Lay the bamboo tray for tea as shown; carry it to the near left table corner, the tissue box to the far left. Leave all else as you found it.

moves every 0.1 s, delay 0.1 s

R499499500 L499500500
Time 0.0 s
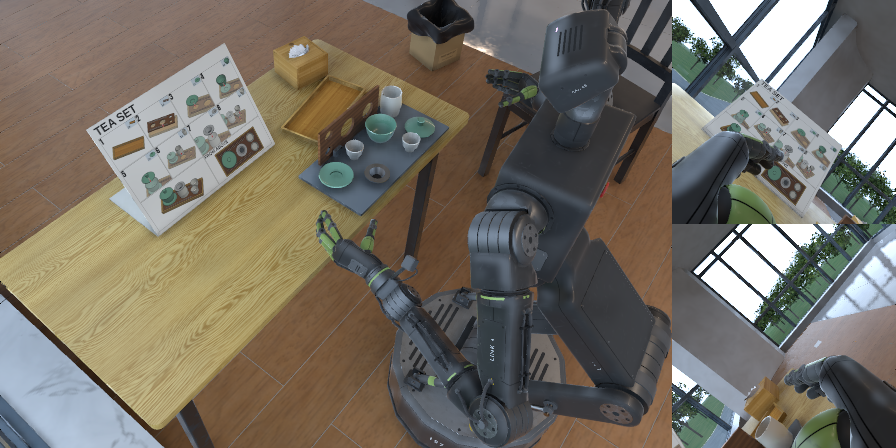C552 R608746564401502489488494599096t515488623i521606624m504606625r487607622l472604602e661683570 L513755456491503600596527507096t515512623i521394624m504394625r487393622l472396602e580758348

R499498500 L499498500
R499493500e500493500 L499493500e500493500
R499486500e501486500 L499487500e499485499
R498480500e500480500 L499480500e500481500
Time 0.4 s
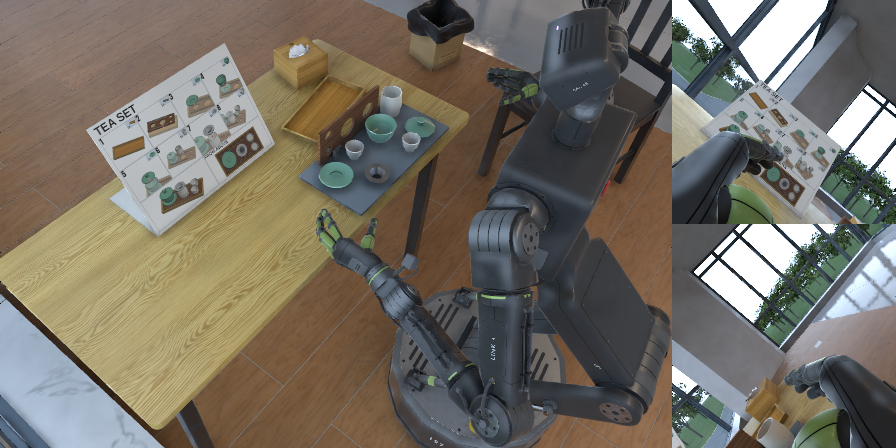C552 R609744564401502489488494599096t515488623i521606624m504606625r487607622l472604602e660681570 L513753456491503600596528507096t515512623i521394624m504394625r487393622l472396602e580757348

R498475500e497476500 L499476500e505482502
R499475500e497476500 L499476500e505482502
R499478499e499479500 L499479500e501480501
R499479499e500480500 L499479500e501480500
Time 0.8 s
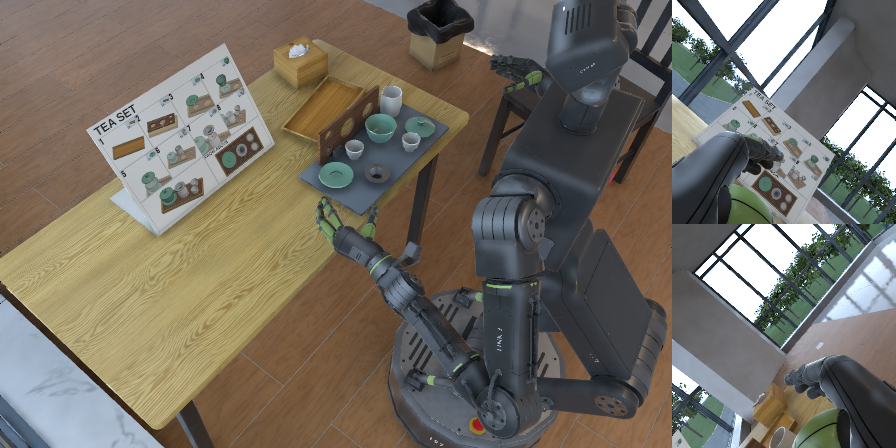C552 R608734564401502489488494599096t515488623i521606624m504606625r487607622l472604602e659671570 L513743456491503600596528507096t515512623i521394624m504394625r487393622l472396602e581749349

R499480500e501481500 L498480500e499479500
R499479500e500479500 L498479500e500479500
R499479500e500479500 L499479500e499479500
R499479500e501480500 L499480500e500479499
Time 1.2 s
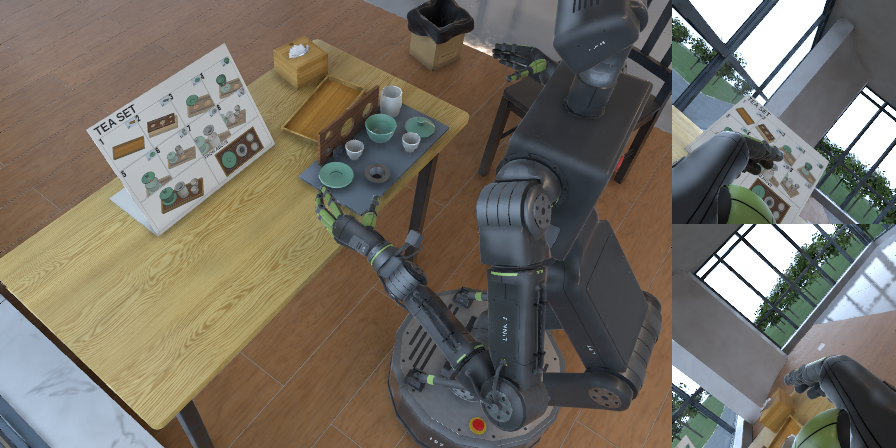C552 R608725564401502488488494599096t515488623i521606624m504606625r487607622l472604602e660662570 L513733456491503600596528507096t515512623i521394624m504394625r487393622l472396602e581740349

R499479500e501480500 L499481500e499479499
R499479500e500479500 L499479500e500479500
R499479500e500479500 L499479500e500479500
R499480500e501481500 L499480500e498478499
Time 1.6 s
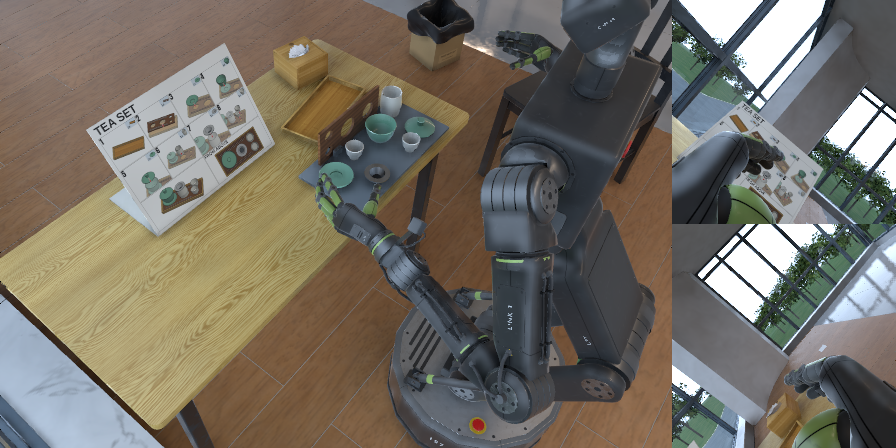C552 R609716564401502488488494599096t515488623i521606624m504606625r487607622l472604602e660653570 L513724456491503600596528507096t515512623i521394624m504394625r487393622l472396602e581731349

R499484500e504485500 L499485500e494476497
R498491499e504492500 L499491499e495483497
L499497499e498494499
Le500501500
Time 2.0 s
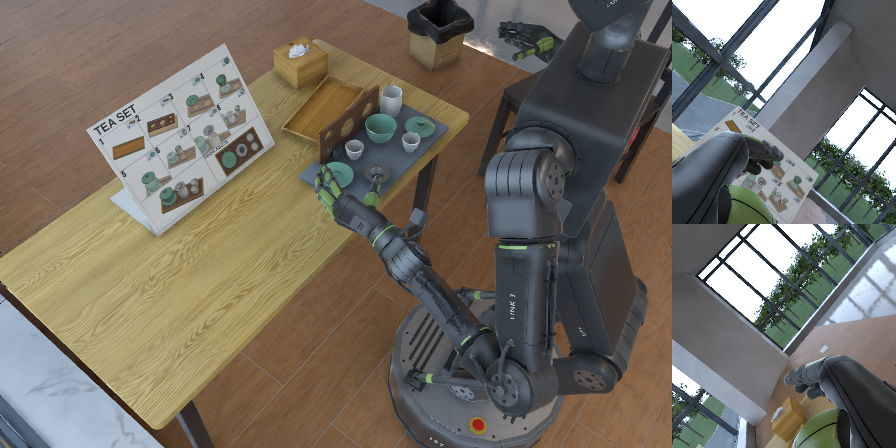C552 R608711564401502489488494599096t515488623i521606624m504606625r487607622l472604602e661647571 L513719456491503600596528507096t515512623i521394624m504394625r487393622l472396602e580721348

R500498500
hold
L499499500
B502503499
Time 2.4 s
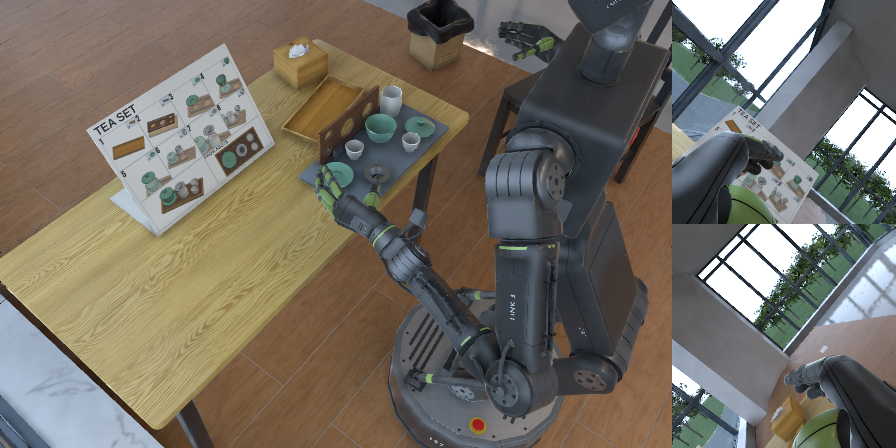C552 R608710564401502489488494599096t515488623i521606624m504606625r487607622l472604602e661647571 L513719456491503600596527507096t515512623i521394624m504394625r487393622l472396602e580722348

B508511495
B516523489
B524534484
B530543481
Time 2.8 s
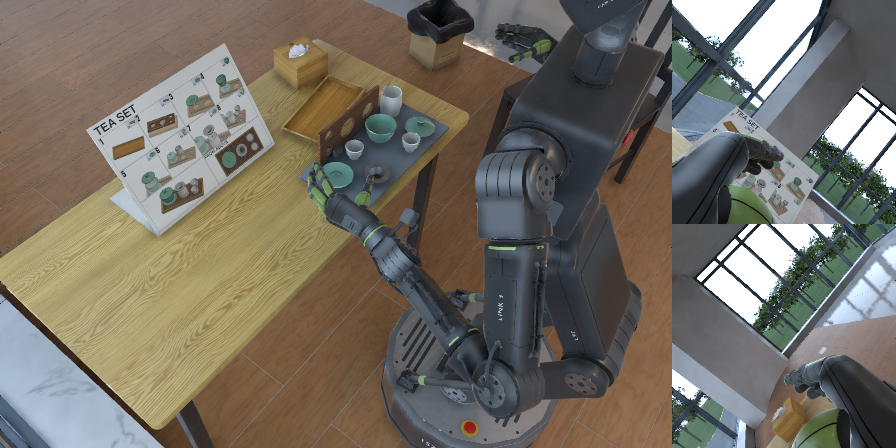C552 R605711562400501491491494599096t515488623i521606624m504606625r487607622l472604602e657647567 L507719456494503600596528505096t515512623i521394624m504394625r487393622l472396602e572722346

B533546479
B532545480
B527539482
B520529486
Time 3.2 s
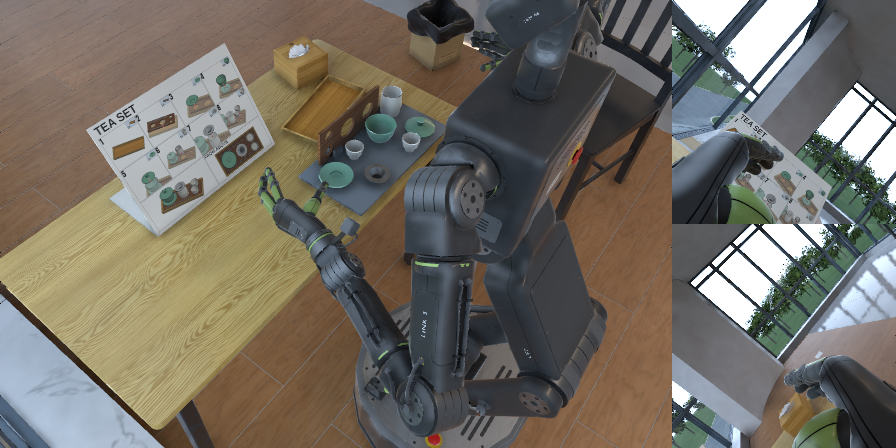C552 R587710552400502497497494600096t515488623i521606624m504606625r487607622l472604602e642646556 L483720452500503600596527499096t515512623i521394624m504394625r487393622l472396602e544722340

B512517492
hold
hold
hold
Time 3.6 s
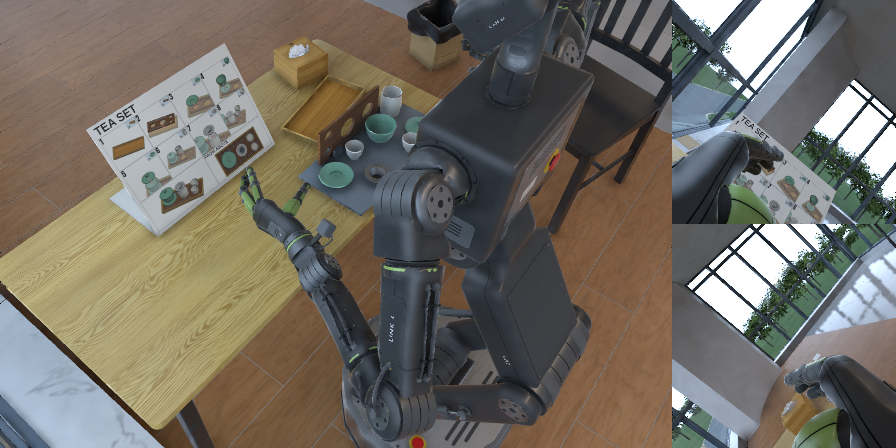C552 R583710550400502499499494600096t515488623i521606624m504606625r487607622l472604602e636647551 L476719452502503600596527497096t515512623i521394624m504394625r487393622l472396602e533722338

hold
hold
hold
hold
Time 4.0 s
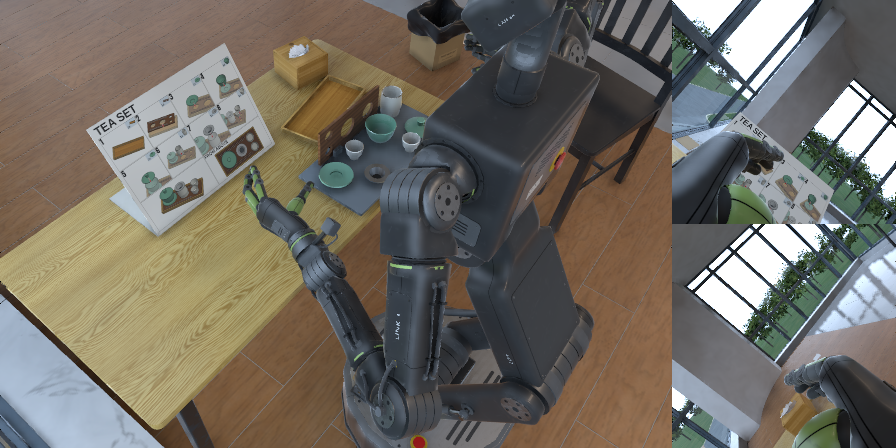C552 R584710550400502499499494600096t515488623i521606624m504606625r487607622l472604602e636647551 L477719452502503600596527497096t515512623i521394624m504394625r487393622l472396602e533722338

hold
hold
hold
R497500500
